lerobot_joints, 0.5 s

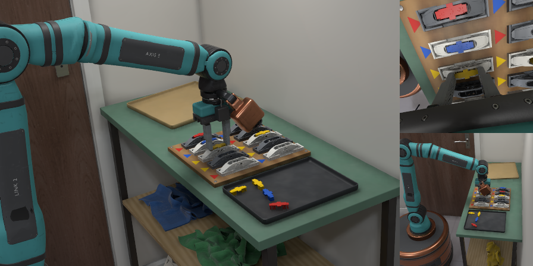R joints -9 -1 112 0 68 95, 623 84 51, 0 0 -100, 100 7 0, 43. Camera -30 -1305 761, 36 84 -40, 90 -43 -9
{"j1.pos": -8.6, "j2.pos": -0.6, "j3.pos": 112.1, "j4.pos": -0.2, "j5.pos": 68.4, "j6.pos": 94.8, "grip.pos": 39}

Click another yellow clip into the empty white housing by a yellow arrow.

{"j1.pos": -8.5, "j2.pos": 0.0, "j3.pos": 113.0, "j4.pos": -0.1, "j5.pos": 67.0, "j6.pos": 94.7, "grip.pos": 30}
